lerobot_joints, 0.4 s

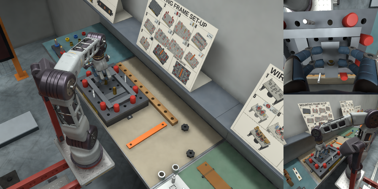R joints -40 -14 119 0 75 -49, 558 196 104, 0 -1 -100, 2 100 -1, 34, tips 19 -25 130, 18 25 129, -18 25 129, -18 -25 130. Torso joints 178. Base. Camera 86 -825 1161, 40 55 -73, 81 -59 0
{"j1.pos": -39.6, "j2.pos": -13.9, "j3.pos": 119.4, "j4.pos": -0.4, "j5.pos": 74.7, "j6.pos": -48.9, "grip.pos": 27, "thumb_x.pos": 18.6, "thumb_y.pos": -25.2, "thumb_z.pos": 129.9, "index_x.pos": 18.4, "index_y.pos": 24.8, "index_z.pos": 129.3, "middle_x.pos": -18.4, "middle_y.pos": 25.0, "middle_z.pos": 129.5, "ring_x.pos": -18.4, "ring_y.pos": -24.7, "ring_z.pos": 129.8, "t1.pos": 178.0, "forward.pos": 0.0, "left.pos": 0.0, "turn_left.pos": 0.0}

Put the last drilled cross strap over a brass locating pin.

{"j1.pos": -39.6, "j2.pos": -13.0, "j3.pos": 123.5, "j4.pos": -0.5, "j5.pos": 69.7, "j6.pos": -48.9, "grip.pos": 15, "thumb_x.pos": 18.5, "thumb_y.pos": -8.6, "thumb_z.pos": 121.3, "index_x.pos": 18.4, "index_y.pos": -1.7, "index_z.pos": 114.7, "middle_x.pos": -18.4, "middle_y.pos": -3.1, "middle_z.pos": 113.8, "ring_x.pos": -18.4, "ring_y.pos": 3.4, "ring_z.pos": 113.7, "t1.pos": 178.1, "forward.pos": 0.0, "left.pos": -0.1, "turn_left.pos": 0.0}
